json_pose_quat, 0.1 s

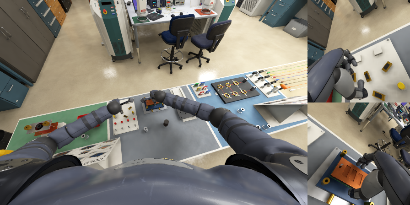R 552 -1 53, 1 0 -100, 97 25 1, 63, tips 15 8 124, 24 86 126, 6 86 126, -10 42 57, -22 41 51. L 481 248 54, 0 0 -100, -88 -47 0, 23, tips 17 -20 106, 17 -73 107, 6 -43 74, -10 -41 66, -21 -39 60. Base. Head 0 59. Camera 118 0 734, 52 0 -85, -1 -100 0
{"right": {"position": [0.552, -0.001, 0.053], "rotation": [0.003, 0.612, 0.791, 0.002], "gripper": 0.063, "thumb": [0.015, 0.008, 0.124], "index": [0.024, 0.086, 0.126], "middle": [0.006, 0.086, 0.126], "ring": [-0.010, 0.042, 0.057], "little": [-0.022, 0.041, 0.051]}, "left": {"position": [0.481, 0.248, 0.054], "rotation": [0.000, 0.858, -0.513, 0.003], "gripper": 0.023, "thumb": [0.017, -0.020, 0.106], "index": [0.017, -0.073, 0.107], "middle": [0.006, -0.043, 0.074], "ring": [-0.010, -0.041, 0.066], "little": [-0.021, -0.039, 0.060]}, "base": [0.000, 0.000, 0.000], "head": [-0.006, 1.023]}

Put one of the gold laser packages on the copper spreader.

{"right": {"position": [0.552, -0.002, 0.069], "gripper": 0.064, "thumb": [0.015, 0.007, 0.124], "middle": [0.006, 0.087, 0.126], "ring": [-0.010, 0.041, 0.063], "little": [-0.022, 0.040, 0.055]}, "left": {"position": [0.481, 0.247, 0.054], "index": [0.017, -0.073, 0.108]}}
